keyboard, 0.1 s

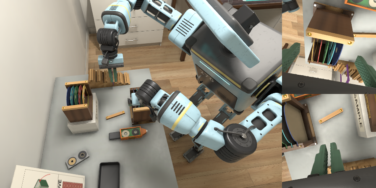R -125 670 579, 4 95 -30, -99 0 -14, 8. L 20 688 456, -6 91 41, -99 0 -14, 110. Base. Camera 860, 1 81 59, 100 -1 0

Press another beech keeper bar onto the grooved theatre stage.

B 12 -4 -2.2
